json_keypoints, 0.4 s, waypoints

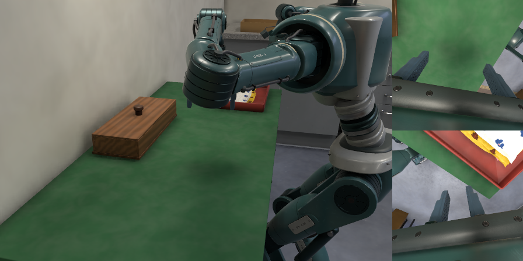R 328 -324 140, 0 1 -100, 93 -36 0, 31. L 255 290 171, -1 0 -100, -90 -44 1, 103. Base. Camera -250 1059 490, 54 -75 -40, -81 -58 0
{"right": {"points": [327.7, -325.0, 259.5, 303.9, -315.2, 139.5, 351.8, -333.3, 139.5]}, "left": {"points": [255.6, 289.9, 290.5, 199.9, 262.7, 170.9, 309.7, 317.2, 170.2]}, "base": [0.0, 0.0, 0.000]}

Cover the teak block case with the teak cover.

{"right": {"points": [327.2, -324.9, 259.5, 304.0, -315.4, 139.4, 351.9, -333.6, 139.6]}, "left": {"points": [256.0, 289.3, 290.4, 198.8, 262.0, 170.7, 311.3, 317.7, 170.1]}, "base": [0.4, 0.6, -0.001]}
